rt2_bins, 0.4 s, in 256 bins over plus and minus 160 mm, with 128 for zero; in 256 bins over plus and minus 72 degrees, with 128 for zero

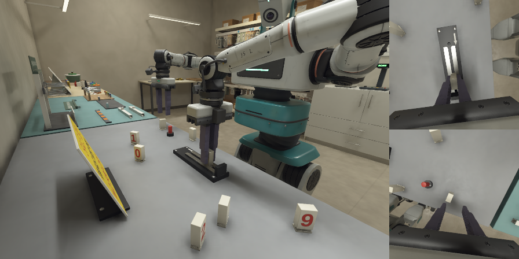R 354 -376 84, 0 0 -100, 26 -97 0, 51. L 414 76 41, 1 -1 -100, -100 -5 0, 17. Base. Camera 729 479 303, -52 -79 -32, -84 54 2

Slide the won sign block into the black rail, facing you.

0 128 128 128 128 128 128 154 126 153 128 128 128 128 255 128 128 128
